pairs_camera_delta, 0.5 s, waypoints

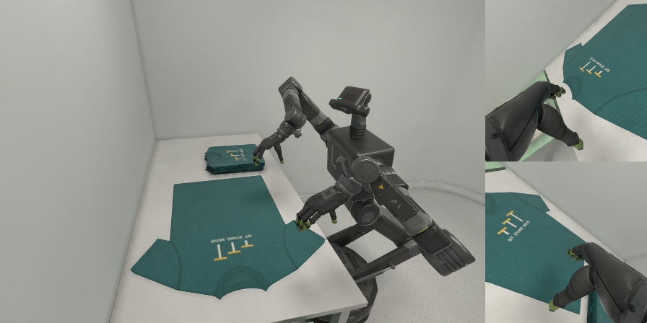R 118 3 1122, 0 87 49, -99 5 -9, 96, tips 15 -12 123, 21 106 124, 4 106 125, -13 107 122, -28 104 102. L 234 191 796, 0 87 49, 99 -5 9, 96, tips 15 12 123, 21 -106 124, 4 -106 125, -13 -107 122, -28 -104 102. Base. Camera 784, 0 -88 -48

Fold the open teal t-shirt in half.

R: position x=+2 y=-2 z=+1 rotation rx=-0.2 ry=-0.1 rz=+0.2 | L: position x=+2 y=-2 z=+1 rotation rx=-0.2 ry=+0.0 rz=+0.2 | base forward=+35 left=+46 turn_left=+4.9
